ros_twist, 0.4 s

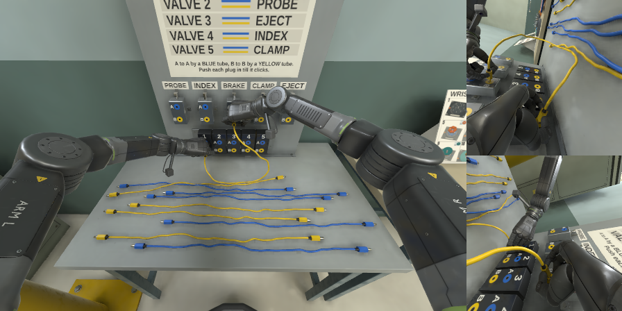R 699 1 210, 59 20 -78, -7 98 20, 3, tips 18 34 106, 18 58 108, 6 45 62, -11 44 56, -22 42 51. L 697 124 53, 62 -19 -76, 5 98 -21, 3, tips 18 -34 105, 19 -59 107, 6 -46 62, -10 -43 55, -22 -42 51. Base. Head 0 38. Camera 114 1 561, 75 0 -66, 0 -100 0

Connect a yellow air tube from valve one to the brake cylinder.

right_twist: {linear: {x: 0.020, y: -0.004, z: -0.001}, angular: {x: 0.02, y: -0.02, z: 0.05}}
right_gripper: {position: 0.000}
right_thumb: {thumb_x: 0.000, thumb_y: 0.000, thumb_z: 0.000}
right_index: {index_x: 0.000, index_y: 0.000, index_z: 0.000}
right_middle: {middle_x: 0.000, middle_y: 0.000, middle_z: 0.000}
right_ring: {ring_x: 0.000, ring_y: 0.000, ring_z: 0.000}
right_little: {little_x: 0.000, little_y: 0.000, little_z: 0.000}
left_twist: {linear: {x: 0.023, y: 0.002, z: 0.003}, angular: {x: 0.00, y: -0.02, z: -0.03}}
left_gripper: {position: 0.000}
left_thumb: {thumb_x: 0.001, thumb_y: -0.003, thumb_z: -0.001}
left_index: {index_x: 0.001, index_y: 0.003, index_z: -0.001}
left_middle: {middle_x: 0.000, middle_y: 0.000, middle_z: 0.000}
left_ring: {ring_x: 0.000, ring_y: 0.000, ring_z: 0.000}
left_little: {little_x: 0.000, little_y: 0.000, little_z: 0.000}
cmd_vel: {linear: {x: 0.000, y: 0.000}, angular: {z: 0.000}}
head: {pan: 0.00, tilt: 0.00}
